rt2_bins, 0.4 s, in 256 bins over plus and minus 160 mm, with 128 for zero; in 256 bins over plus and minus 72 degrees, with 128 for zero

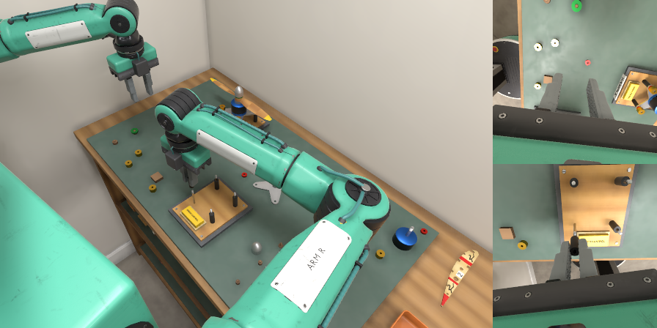R 449 115 132, 0 0 -100, -2 -100 0, 11. L 540 366 217, 0 0 -100, 99 -17 0, 35. Base. Camera 109 -305 769, 54 40 -74, 61 -79 1

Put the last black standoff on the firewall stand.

0 128 128 113 128 128 128 254 128 128 128 128 128 128 174 128 128 128
